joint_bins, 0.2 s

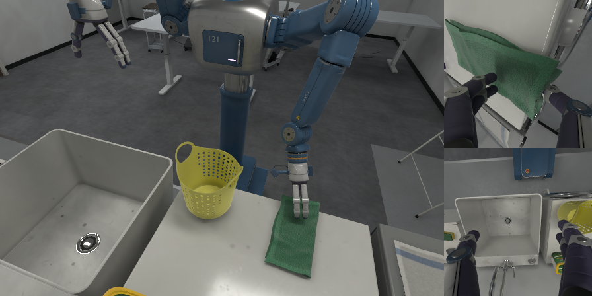R joints 161 0 84 0 -76 -90, 547 -225 392, 0 0 -100, 0 100 0, 126, tips 0 -75 146, 12 74 147, -12 74 147. L joints 123 26 114 -151 -32 131, 556 387 16, 49 27 -83, -85 -5 -52, 69, tips 0 44 145, 12 -43 147, -12 -43 147. Torso joints 774. Camera 1067 277 650, -72 -21 -66, -31 95 4

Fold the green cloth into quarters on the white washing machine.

128 128 128 128 128 128 255 128 128 128 128 128 128 128 128 128 133 129 129 134 130 120 141 128 128 128 128 128 128 128 128 128 128
